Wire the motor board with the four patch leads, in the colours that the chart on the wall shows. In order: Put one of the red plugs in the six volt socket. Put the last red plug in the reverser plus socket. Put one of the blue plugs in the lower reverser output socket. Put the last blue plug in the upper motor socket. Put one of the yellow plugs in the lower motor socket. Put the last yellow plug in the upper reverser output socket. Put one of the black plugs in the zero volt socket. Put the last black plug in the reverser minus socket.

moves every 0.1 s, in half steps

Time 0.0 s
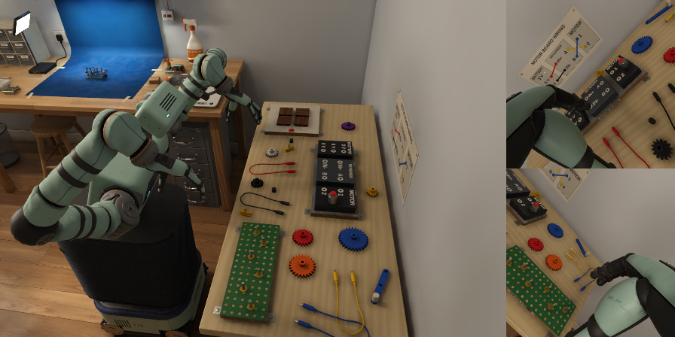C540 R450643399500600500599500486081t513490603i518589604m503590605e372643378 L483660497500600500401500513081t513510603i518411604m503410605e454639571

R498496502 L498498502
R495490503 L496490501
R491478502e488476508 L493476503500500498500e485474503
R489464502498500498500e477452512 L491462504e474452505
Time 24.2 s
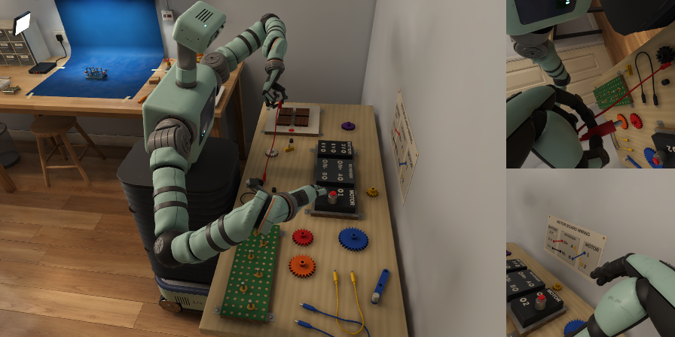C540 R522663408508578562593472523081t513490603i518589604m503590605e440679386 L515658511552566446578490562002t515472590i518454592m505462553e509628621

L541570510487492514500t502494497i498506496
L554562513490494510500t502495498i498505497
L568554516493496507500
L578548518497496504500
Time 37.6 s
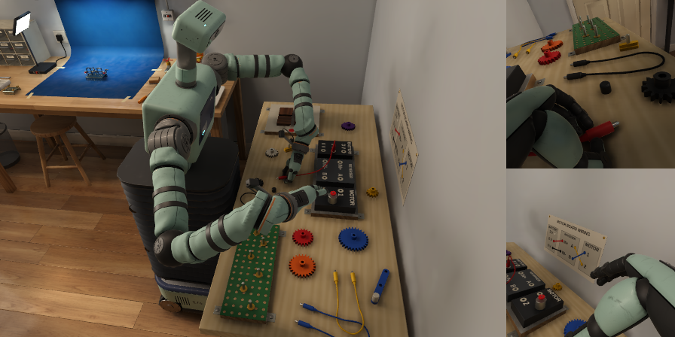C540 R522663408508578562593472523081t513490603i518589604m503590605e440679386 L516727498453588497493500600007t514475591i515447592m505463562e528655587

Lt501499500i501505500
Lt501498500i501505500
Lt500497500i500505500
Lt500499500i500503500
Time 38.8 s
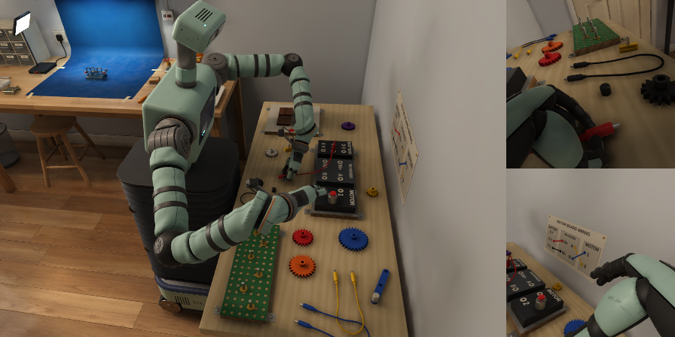C540 R522663408508578562593472523081t513490603i518589604m503590605e440679386 L515725498453588497493500600002t515472590i517453591m505463557e528655587

L504452503502500492500t502489496m500500497e502452498
L505434503501498484500t501489495e501424496
L508424502502498478500m500500498
L510420502503498474500
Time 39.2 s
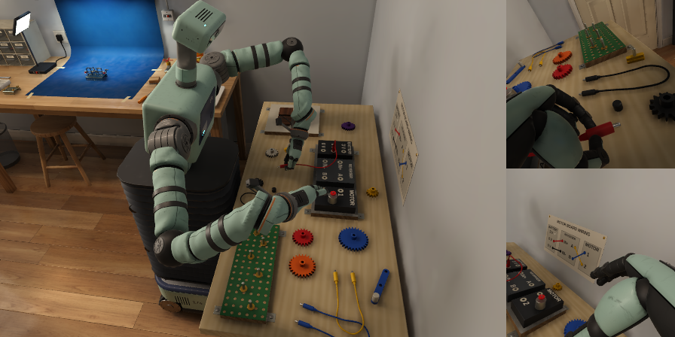C540 R522663408508578562593472523081t513490603i518589604m503590605e440679386 L518711498465594498492499600001t514472590i516454591m505463555e528639587

L511418504504498472500t502489495i501510494m500499498
L513416505504498470500
L514414503504496468500e462390486
L516412503505496466500
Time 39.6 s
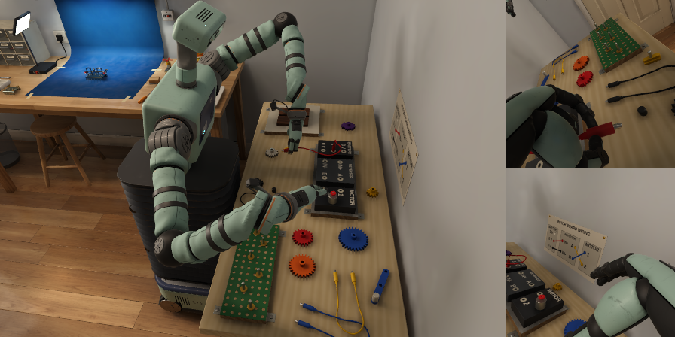C540 R522663408508578562593472523081t513490603i518589604m503590605e440679386 L522693499488599500489499599002t514472590i519454592m505462553e521615585

L520416504505498464500
L524424505503498464500
L531436506503496464500e450432484
L541446508505496464500e455442481
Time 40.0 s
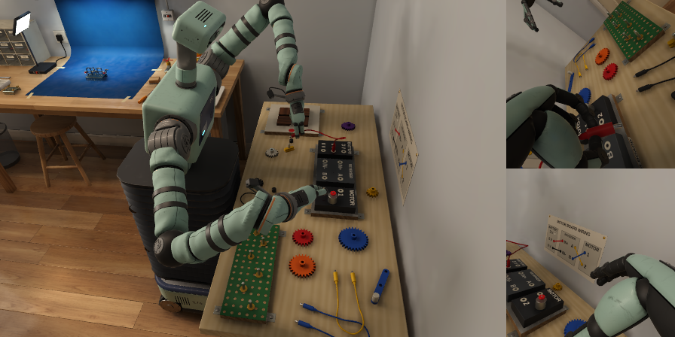C540 R522663408508578562593472523081t513490603i518589604m503590605e440679386 L530677500515599503486499599002t514472590i519454592m505462553e510597583

L549458508505496464500e470464486
L557468510505496464500e491488496
L563482511505496464500e505506497
L567496512503496464500
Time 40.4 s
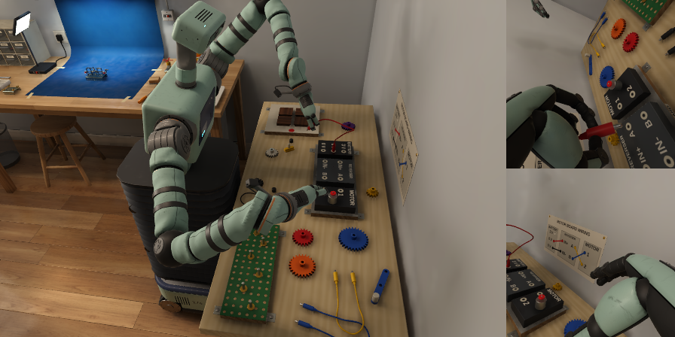C540 R522663408508578562593472523081t513490603i518589604m503590605e440679386 L544672502541591508483499599002t514472590i519454592m505462553e506592582

L569510510504496462500t504489495i499511494
L569520510504496462500
L563530511503498466500
L557538510504498468500
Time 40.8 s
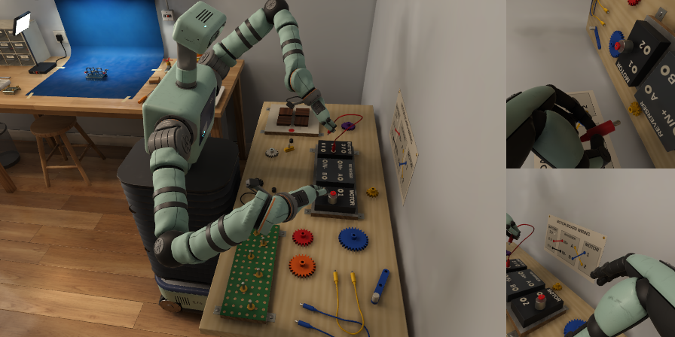C540 R522663408508578562593472523081t513490603i518589604m503590605e440679386 L560677503563577511481501598002t516472590i516454592m505462553e513601583

L547546508504498472500t502489494i502510494
L537552508503498476500
L527554508502498480500
L519556506501498484500e529560486
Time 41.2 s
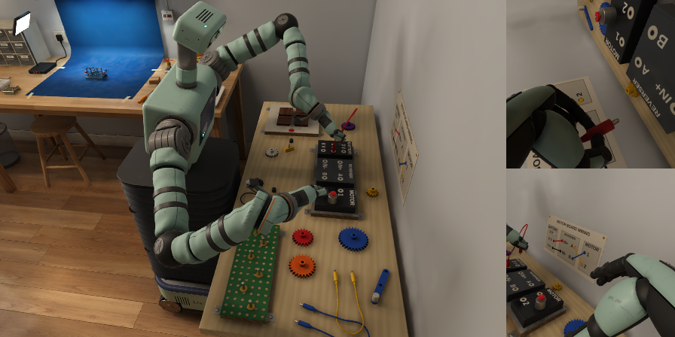C540 R522663408508578562593472523081t513490603i518589604m503590605e440679386 L568689505575565514480502598002t517472590i515454592m505462553e522615582

L511554504500498488500
L505552503500500492500
L502552502
L500548502
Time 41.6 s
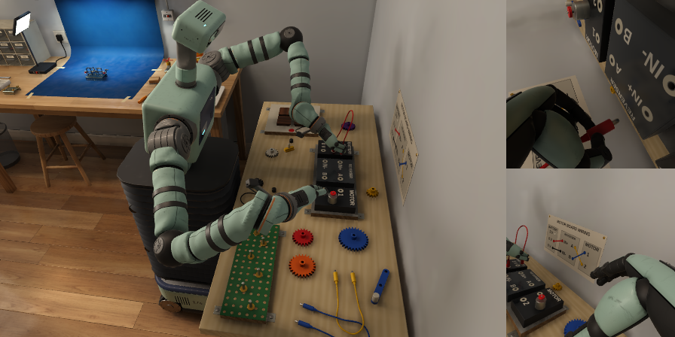C540 R522663408508578562593472523081t513490603i518589604m503590605e440679386 L570701505578561514480503598002t517472590i515454592m505462553e526626580

L497536504t500489495
L497524504
L498512502e504510493
Le502502492
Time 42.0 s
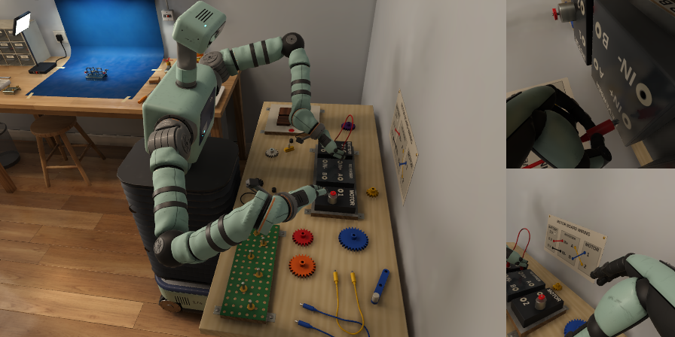C540 R522663408508578562593472523081t513490603i518589604m503590605e440679386 L570706505578561514480503598002t517472590i515454592m505462553e528632579

hold
hold
hold
L499500504508506502500
